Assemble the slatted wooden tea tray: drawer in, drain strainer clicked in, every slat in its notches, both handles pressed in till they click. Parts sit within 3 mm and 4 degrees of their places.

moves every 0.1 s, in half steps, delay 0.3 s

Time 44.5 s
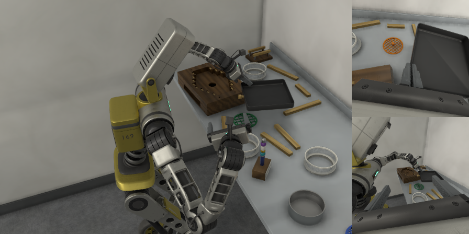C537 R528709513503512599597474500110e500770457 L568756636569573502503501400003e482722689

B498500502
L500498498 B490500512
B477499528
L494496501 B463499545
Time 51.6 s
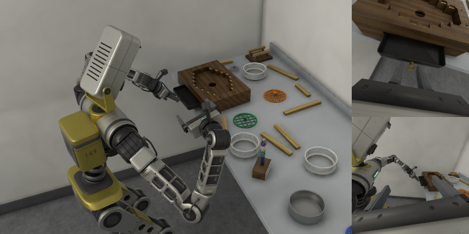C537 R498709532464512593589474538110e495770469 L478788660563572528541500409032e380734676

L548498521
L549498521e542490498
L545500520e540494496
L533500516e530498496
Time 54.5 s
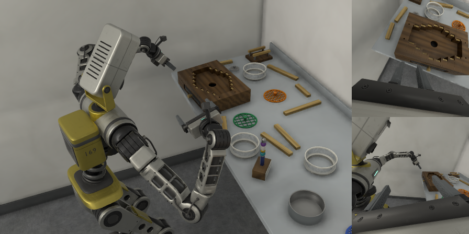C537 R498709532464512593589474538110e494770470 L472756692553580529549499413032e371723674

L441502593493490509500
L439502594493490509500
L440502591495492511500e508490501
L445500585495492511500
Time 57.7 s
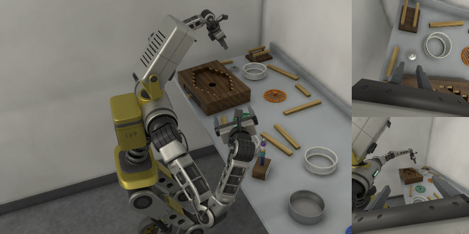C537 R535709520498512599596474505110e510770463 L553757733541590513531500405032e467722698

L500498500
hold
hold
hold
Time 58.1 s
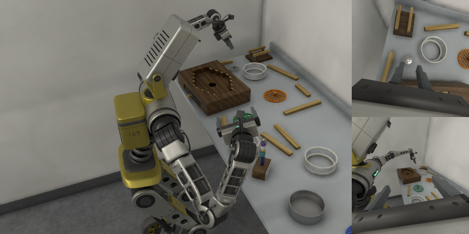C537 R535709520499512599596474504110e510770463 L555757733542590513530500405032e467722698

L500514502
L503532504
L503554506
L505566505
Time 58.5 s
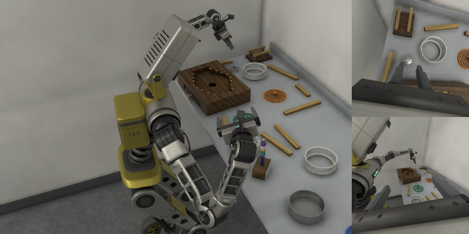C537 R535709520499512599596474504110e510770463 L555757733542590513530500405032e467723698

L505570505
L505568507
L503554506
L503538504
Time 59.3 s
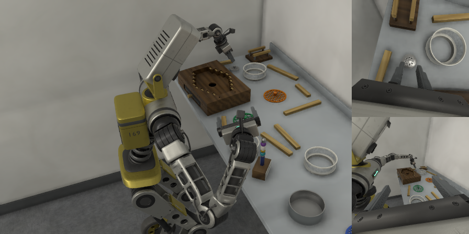C537 R536709520499512599596474504110e510770463 L557779735542590513530500405032e468729698

hold
hold
L498500500
hold
L498500500
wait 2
L508514501
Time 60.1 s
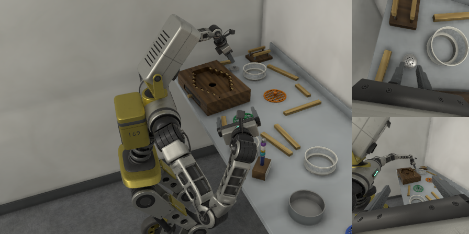C537 R535709520499512599596474504110e510770463 L556779735542590513530500405032e467729698

L517528504
L521540507
L523542507500498500500
L519540505
L515532504
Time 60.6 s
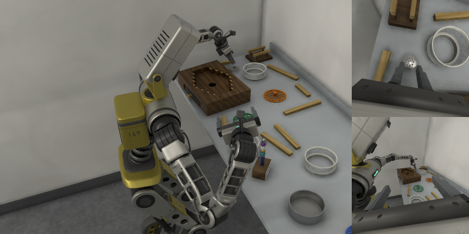C537 R536709520499512599596474504110e510770463 L558783736542590513530500405032e471730697

L508518503
L502508502
hold
L500500500
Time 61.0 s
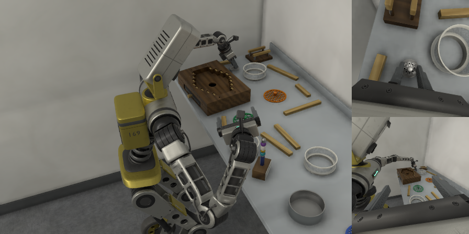C537 R536709520499512599596474504110e510770463 L562791737542590513530500405032e476733696

L500500500500500500468
hold
hold
hold
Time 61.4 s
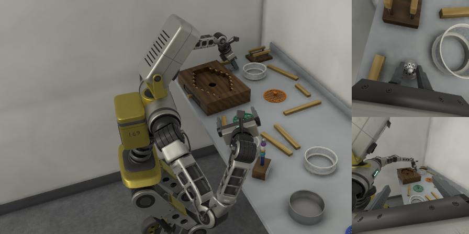C537 R535709520499512599596474504110e510770463 L562791737542590513530500405029e476733696

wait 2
L500482500
L500462500
L500436498
L500418498
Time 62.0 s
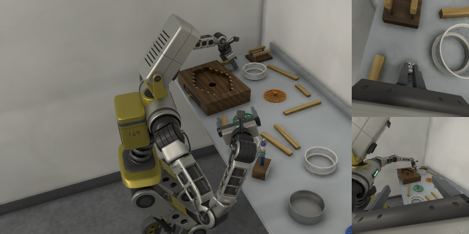C537 R535709520499512599596474504110e510770463 L562791737542590513530500405012e476733696

L497402496
L493396491500502500500
L480406473500508500500e473468506
L465424451500512500500e447476512
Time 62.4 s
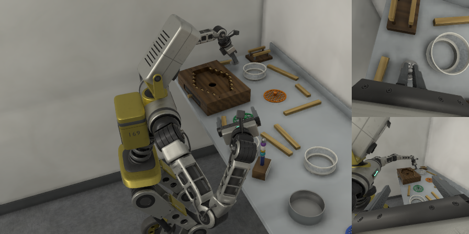C537 R536709520499512599596474504110e510770463 L562774736542590513530500405012e475727696

L449454428500516500500
L441480415498520500500
L439496410498522500500
L438500408498522500500
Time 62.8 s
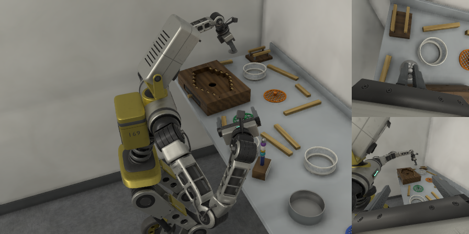C537 R535709520499512599596474504110e510770463 L555757727543590511523501403012e465723698

L436502406498522502500
L436502406498522502500
L434502406498520500500
L436504408498520500500
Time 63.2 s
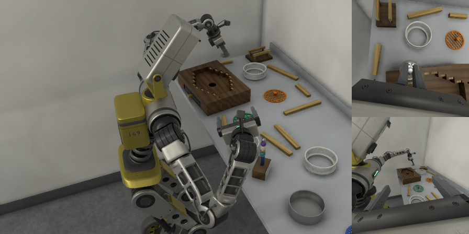C537 R535709520499512599596474504110e510770463 L544756710544590505509501400012e449726700

L443512415498514500500
L453526426
L473544451498490500500
L493558477500476500500
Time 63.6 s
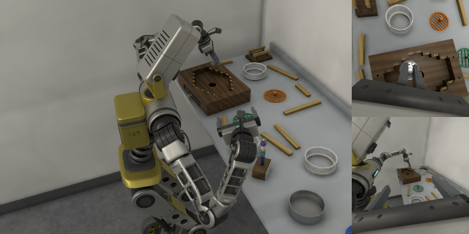C537 R535709520499512599596474504110e510770463 L530757691544590498495501400012e436730698

L503566492500470502500
L506564497500472502500
L504554499498482500500
L502542502
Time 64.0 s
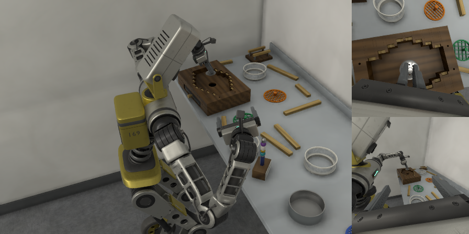C537 R535709520499512599596474504110e510770463 L526767682544590503506500400012e433731697

L500522502500498500500
hold
L500500498
hold
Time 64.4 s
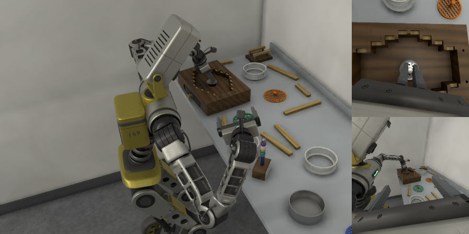C537 R535709520499512599596474504110e510770463 L527778682543590507517500401012e433731697

hold
L502504498
L504510497500498500500
L504514497
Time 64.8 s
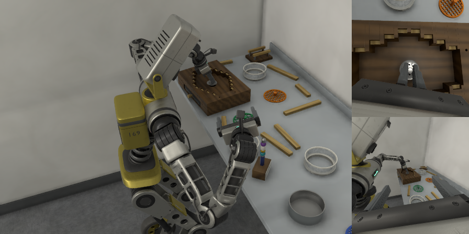C537 R535709520499512599596474504110e510770463 L527778682543590507517500401012e433731697

L502512500
hold
hold
hold
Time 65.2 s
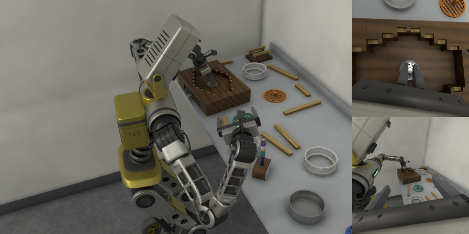C537 R536709520499512599596474504110e510770463 L527780681543590508518500402012e434730697

L500510500
L500514500
L500520500
L502524500
L502530500
L502534500
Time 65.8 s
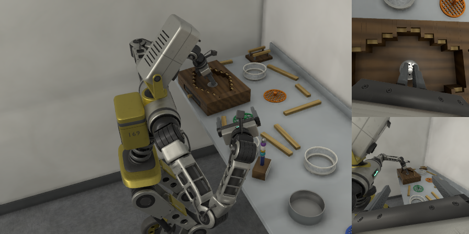C537 R535709520499512599596474504110e510770463 L527780681544590508518500402012e434730697

L502534500
hold
hold
L500520500
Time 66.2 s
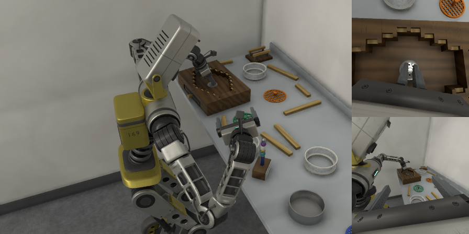C537 R535709519499512599596474504110e510770463 L527780681545589509518501402012e434730697

L500508500
L500502500
L500496500
hold
hold
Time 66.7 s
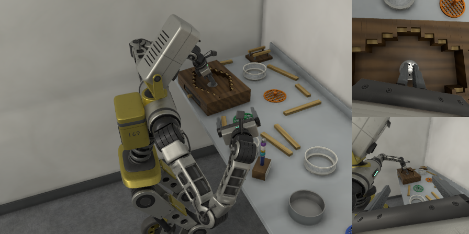C537 R535709520499512599596474504110e510770463 L527780681544590508518500402012e434731697

hold
L500496500500500500510
L500496500500500500509
hold
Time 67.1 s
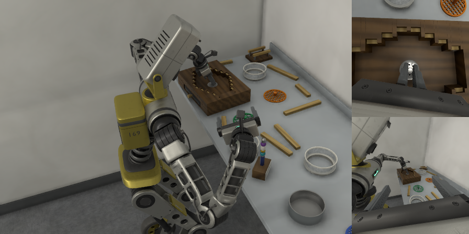C537 R536709520499512599596474504110e510769463 L527780681543590508518500402012e434730697

hold
L500492500
L500474500
L500450500
L500428500
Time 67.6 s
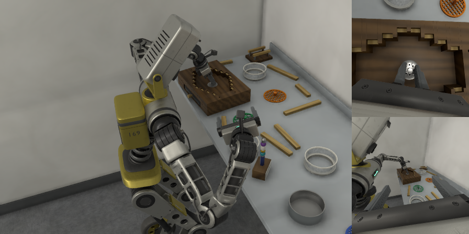C537 R535709520499512599596474504110e510770463 L527779681543590508518500402021e434730697

L507418491500504498500
L521420475498512498500
L536440456497520496503
L551468436497528494500
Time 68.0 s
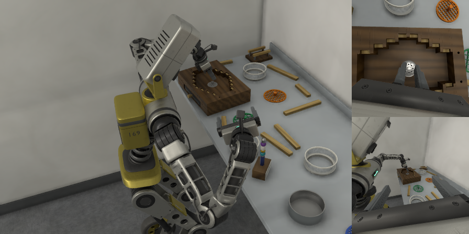C537 R535709520499512599596474504110e510770463 L527767681543590508517500402021e436730698

Re500500500 L560488425497534492500e563480505
L563498420495536493500e567476501
L564498422495536493500
L563500420495536493500
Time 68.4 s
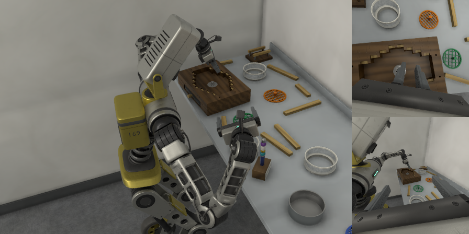C537 R535709520499512599596474504110e510770463 L538757668547588496497498400024e449726700

L563500420497536492504
L563500420497536492500
L561498421495536491500
L559498421495536491500e572492478
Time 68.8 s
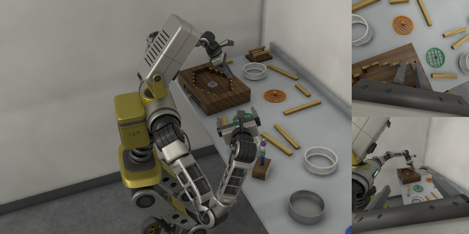C537 R535709520499512599596474504110e510770463 L550756654548586483474495404024e464723698

L559500421495536493503e577492471
L561498421495536493500e576496467
L561498421495536493500
L560498423497536490500
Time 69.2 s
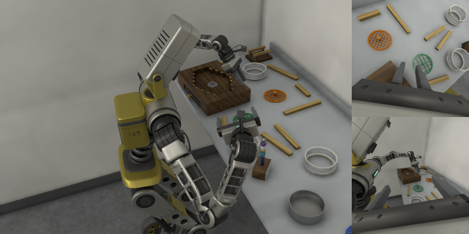C537 R535709520499512599596474504110e510770463 L565756635546582466446495416031e480721694

L559500421497536490503
L559498421495536493500
L558502423495536493500
L558506423495536491500
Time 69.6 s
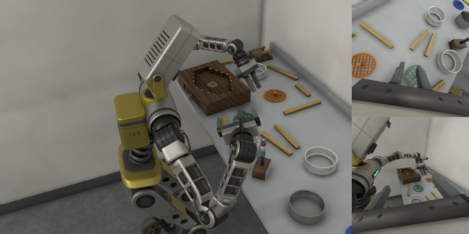C537 R535709520499512599596474504110e510770463 L578756618539578452425496434034e497722684

L554522426497532492503
L547546433497526494500
L535564449497518494500
L522574469499510496500
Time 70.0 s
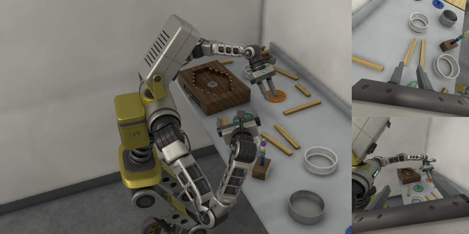C537 R535709520499512599596474504110e510770463 L589757603530575441412498453037e512727670

L512566482500504498500
L505552491
L503532495
L502514498
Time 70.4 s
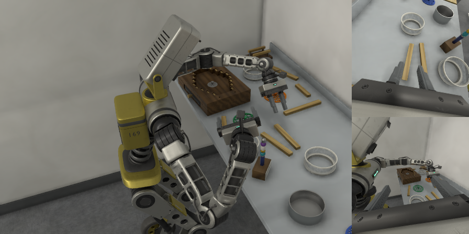C537 R535709520499512599596474504110e510770463 L595772593524574437407500464037e518735661

L500502500
hold
hold
hold
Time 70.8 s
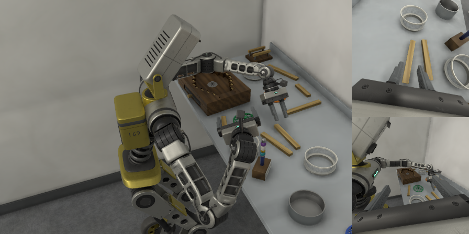C537 R535709520499512599596474504110e510770463 L596776592524574437407500464037e518737660

L505508489
L509520477
L513532464
L516538457
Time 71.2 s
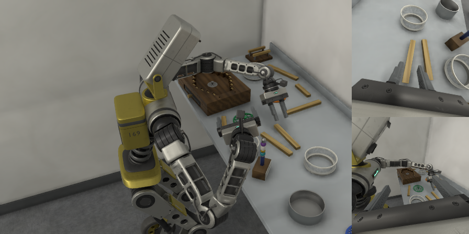C537 R535709520499512599596474504110e510770463 L596777592525573437407500464037e518737659

L516540459
L514536468
L509532479
L506526485
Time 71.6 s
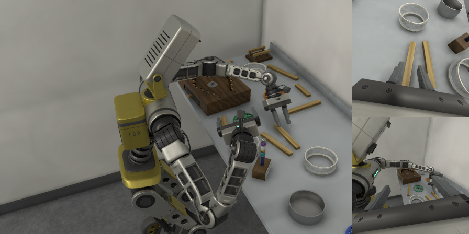C537 R536709520499512599596474504110e510770463 L599784584524574437407500464037e522741651

L503518493
L500508498
hold
L500500500
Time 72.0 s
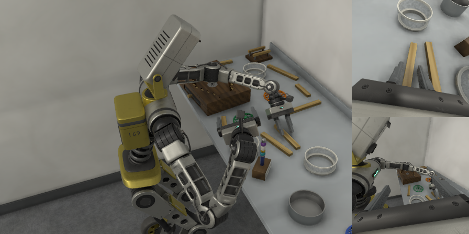C537 R536709520499512599596474504110e510770463 L601790580524574437407500464037e523744646

hold
L500500500500500500463
hold
hold
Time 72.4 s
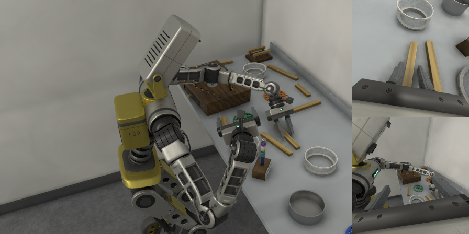C537 R535709520499512599596474504110e510770463 L601790580525574437407500464037e523744647

hold
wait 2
L500484500
L500462500
L500436500
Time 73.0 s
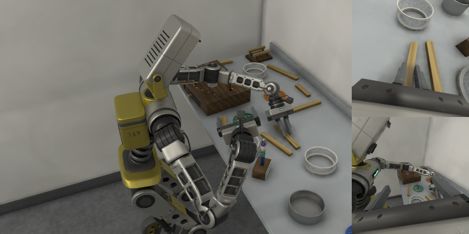C537 R535709520499512599596474504110e510770463 L601790580524574437407500464021e523744647

L500420500
L498404502
L495400507500498500500e496442517
L484406527500492500500
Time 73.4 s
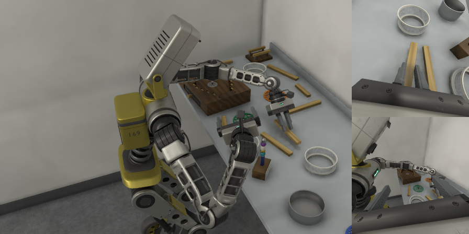C537 R536709520499512599596474504110e510770463 L601778580525574437407500464021e523738648

L473422548500484500500
L460450570500476500500
L451476584500472500500
L446492591498472500500
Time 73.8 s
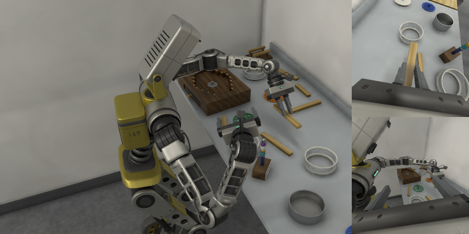C537 R536709520499512599596474504110e510770463 L597759586529574439409500458021e520726656

L447498592498472500500
L447502592500470502500
L445502593500470502500
L445500593500470502500e414488563
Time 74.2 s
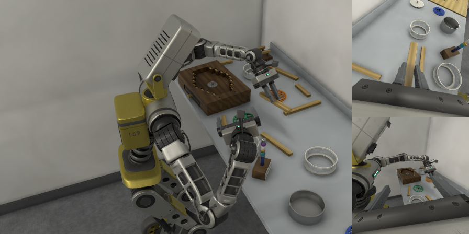C537 R536709520499512599596474504110e510770463 L585755607543573447422500437021e506723677

L445500593500470500500
L444500591500470500500
L445502593500468502500
L443500593500466502500
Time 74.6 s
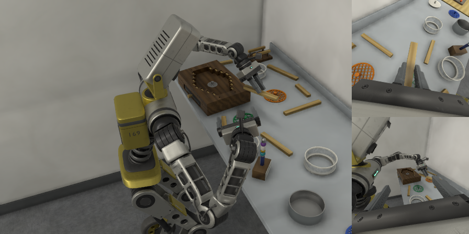C537 R535709520499512599596474504110e510770463 L575755624553573456436500423021e487722690

L440500591500466502500
L440500587500466500500
L439502583500464500500
L439500579500464500500
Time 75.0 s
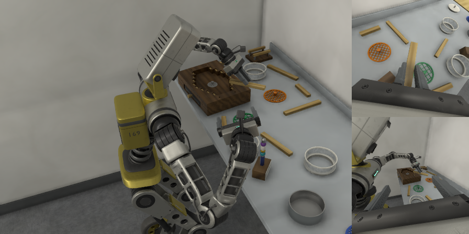C537 R535709520499512599596474504110e510770463 L562755644561573470457500410021e467724698

L438500577500464502500
L440500573500464502500
L441500569500462500500
L441500567502462500500
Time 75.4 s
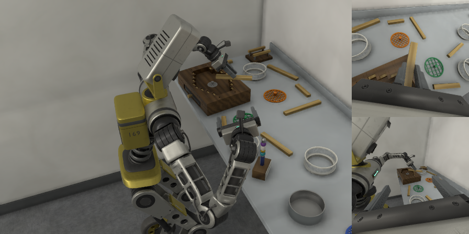C537 R535709520499512599596474504110e510770463 L547756663567573490485499401021e448727700

L439500565502464502500
L439500565500464502500e437520481
L439502565500464500500e440524478
L442512563504464501500e449520479
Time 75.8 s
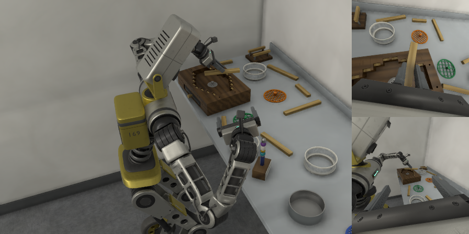C537 R535709520499512599596474504110e510770463 L534755677567573509513500401021e432731697

L450522558509468505500
L468538543517476508500
L485552524522486511500
L497548510520494511500
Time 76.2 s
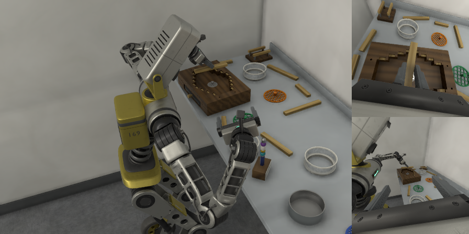C537 R535709520499512599596474504110e510770463 L523758689563573526535503406021e421735693

L503538504516498510500
L504522501509500505500
hold
hold
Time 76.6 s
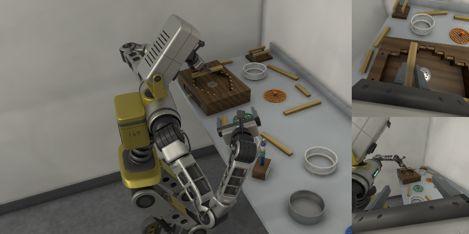C537 R535709520499512599596474504110e510770463 L522767692555573540540519410021e423733694

hold
L500506498500500502500
L498514498
L502512500
L505504503
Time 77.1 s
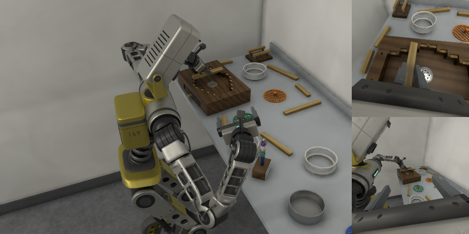C537 R535709520499512599596474504110e510770463 L522769692554573541540520411021e424732694

L504502501502500498500
L502502500
L502502498499500496500
L501504496497500496500
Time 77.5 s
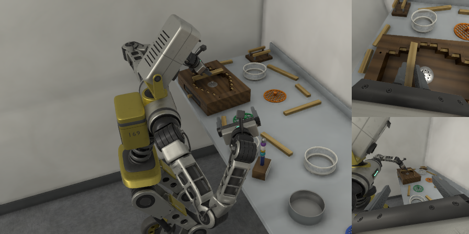C537 R535709520499512599596474504110e510770463 L522770692554573541540521411021e424732694

L500504498487500494500
L498506500477500491500
L498506502474500488500
L498504502478500489500e469514484
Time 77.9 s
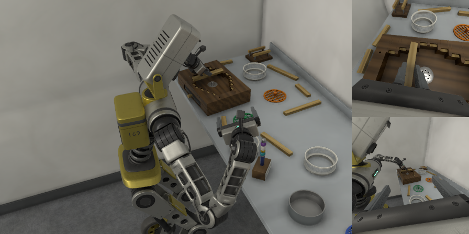C537 R535709520499512599596474504110e510770463 L522771692556572541540519411021e423732693

L500502500487500494500
hold
hold
hold
